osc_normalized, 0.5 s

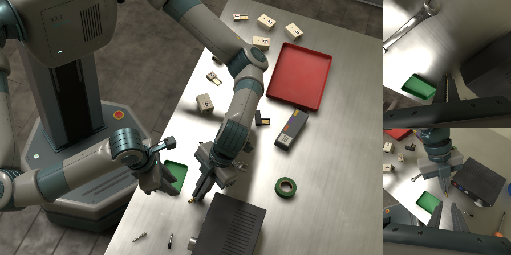R 634 -3 122, 17 39 -90, 90 -43 -2, 26. L 657 78 15, 1 -34 -94, 100 2 0, 5. Camera 1147 -382 1393, -42 35 -84, 56 82 6

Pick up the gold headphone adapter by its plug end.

[0.003, 0.000, -0.002, 0.000, 0.000, 0.000, 0.59, -0.019, -0.067, 0.257, -0.037, -0.065, -0.213, 1.00]
